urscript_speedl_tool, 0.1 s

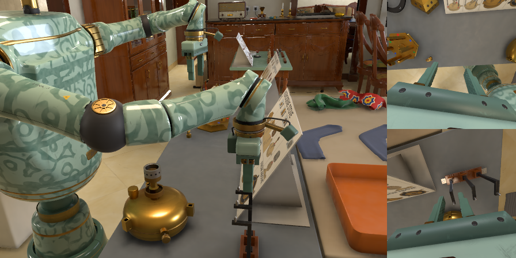R 108 391 630, 1 100 0, -20 0 -98, 32. L -1 255 1141, 0 100 0, -46 0 -89, 62. Base. Camera 571, -2 38 93, 100 4 0

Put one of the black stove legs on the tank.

speedl(in_tool([-0.002, 0.002, 0.102, -0.03, 0.02, -0.02]), a=5) # right
rq_move(181) # right
speedl(in_tool([0.000, 0.000, 0.000, 0.00, 0.00, 0.00]), a=5) # left
rq_move(111) # left
set_base([0.000, 0.000, 0.00])
